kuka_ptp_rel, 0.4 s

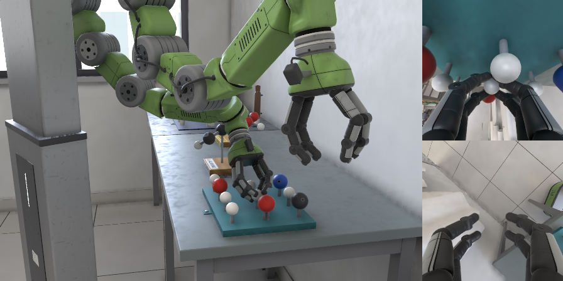R joints 92 18 42 72 73 -162 -120, 64 -728 265, -1 -24 -97, -20 95 -24, 46, tips 18 -31 147, 18 31 146, -18 30 146, -18 -30 146. L joints -60 23 10 54 58 -73 -131, 270 -393 41, -24 -65 -72, 94 -35 0, 1, tips 19 7 148, 18 -11 147, -18 -13 148, -18 11 147. Torso joints 758. Base. Camera -464 -1068 444, 63 73 -26, 76 -65 0

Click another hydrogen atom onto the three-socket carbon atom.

L: GRIP(0.0)
L: SET_thumb({thumb_x 0.2, thumb_y -19.7, thumb_z -11.9})
L: SET_index({index_x 0.0, index_y 25.9, index_z -17.0})
L: SET_middle({middle_x 0.0, middle_y 28.7, middle_z -16.1})
L: SET_ring({ring_x 0.0, ring_y -27.5, ring_z -16.4})
